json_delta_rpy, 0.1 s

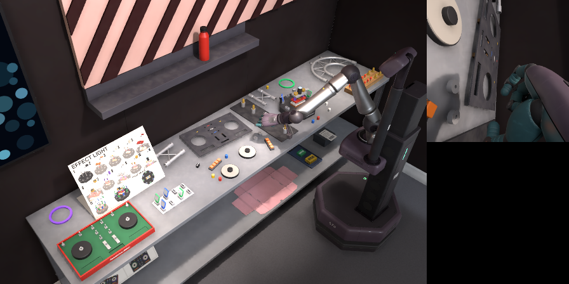R 485 450 98, 65 -24 -72, 48 86 14, 26, tips 16 18 107, 16 75 107, 7 43 74, -9 40 66, -21 39 59. Base. Camera -713 1826 1588, 57 -48 -67, -65 -76 -1

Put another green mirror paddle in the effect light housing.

{"base": {"forward": 0.5, "left": -28.4, "turn_left": -0.1}}
